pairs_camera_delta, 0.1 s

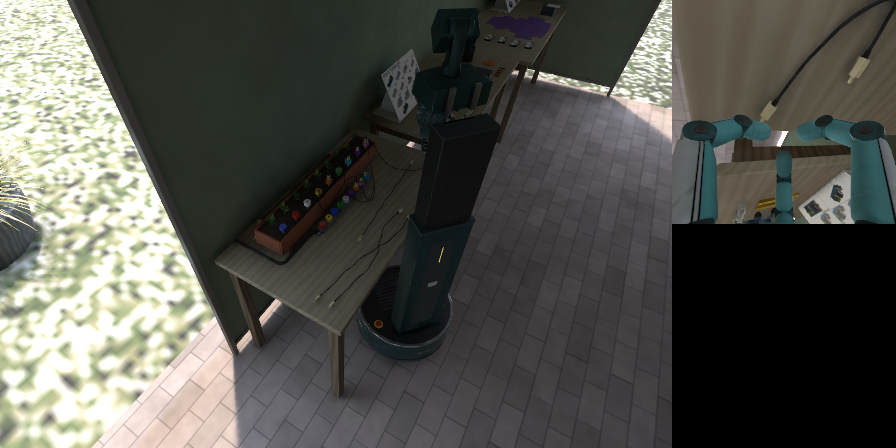R 540 -386 2104, -16 40 90, -68 -71 20, 33, tips 0 -26 136, 21 12 136, -21 12 136. Base. Camera 2154, -1 -68 -73

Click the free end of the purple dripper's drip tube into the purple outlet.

position x=+2 y=+15 z=+11 rotation rx=-3.0 ry=+4.9 rz=+0.9 grip=-1 thumb thumb_x=+0 thumb_y=+0 thumb_z=+0 index index_x=+0 index_y=+0 index_z=+0 middle middle_x=+1 middle_y=+0 middle_z=+0 | base forward=+0 left=+0 turn_left=+0.0
